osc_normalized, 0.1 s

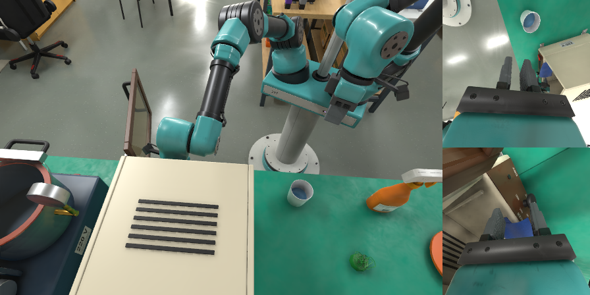R 870 -215 948, 37 4 -93, -92 -10 -37, 47. L 566 95 1156, 18 0 -98, 98 3 18, 19. Camera 1048 53 1587, -49 -28 -83, -51 86 0

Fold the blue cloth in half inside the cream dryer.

[0.003, 0.001, -0.005, 0.000, 0.000, 0.000, -0.01, 0.000, 0.000, 0.000, 0.000, 0.000, 0.000, 0.60]
